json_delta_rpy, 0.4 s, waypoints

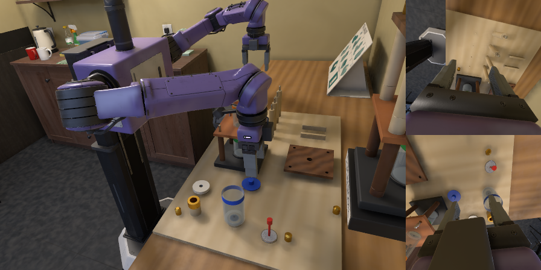R 563 -233 191, 5 1 -100, 1 -100 -1, 66. L 443 272 263, 0 0 -100, 100 1 0, 73. Base. Camera 696 -769 627, -38 76 -53, 92 39 -10

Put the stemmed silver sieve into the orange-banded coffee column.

{"right": {"position": {"x": 49.7, "y": -70.5, "z": -68.0}, "rotation": {"roll": -0.2, "pitch": 0.3, "yaw": 0.0}}, "left": {"position": {"x": 0.0, "y": -0.1, "z": 0.1}, "rotation": {"roll": 0.0, "pitch": 0.3, "yaw": -0.1}}}
